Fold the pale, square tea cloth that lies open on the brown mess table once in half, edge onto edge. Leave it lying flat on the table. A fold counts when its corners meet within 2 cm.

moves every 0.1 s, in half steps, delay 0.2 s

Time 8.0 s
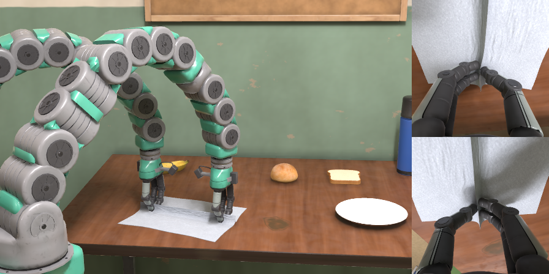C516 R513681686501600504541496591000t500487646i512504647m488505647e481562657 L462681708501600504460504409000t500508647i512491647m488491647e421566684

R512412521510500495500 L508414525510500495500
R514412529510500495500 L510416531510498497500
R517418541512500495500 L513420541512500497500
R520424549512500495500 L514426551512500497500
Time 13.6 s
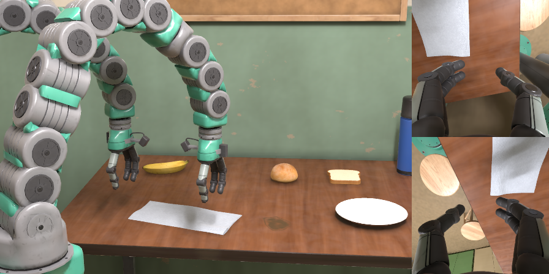C516 R504654657500600498541502591056t500463646i512536646m488536647e469538635 L444654684500600499459499409055t500537646i512464647m488464646e403541665

hold
hold
hold
hold
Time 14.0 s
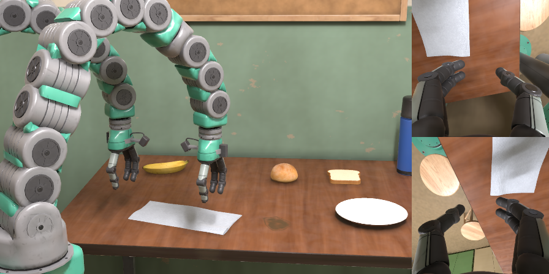C516 R504654657500600498541502591056t500463646i512536646m488536647e469538635 L444654684500600499459498409055t500537646i512464647m488464646e403541665

hold
hold
hold
hold
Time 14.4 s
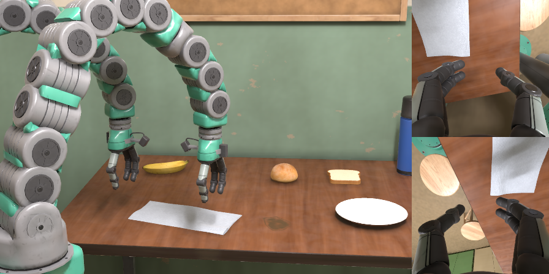C516 R504654657500600498541502591056t500463646i512536646m488536647e469538635 L444654684500600499459498409055t500537646i512464647m488464646e403541665

hold
hold
hold
hold
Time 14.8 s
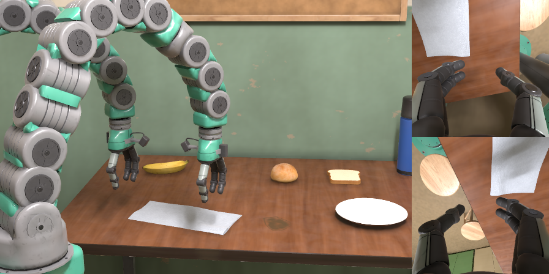C516 R504654657500600498541502591056t500463646i512536646m488536647e469538635 L444655684500600499459498409055t500537646i512464647m488464646e403541665

done
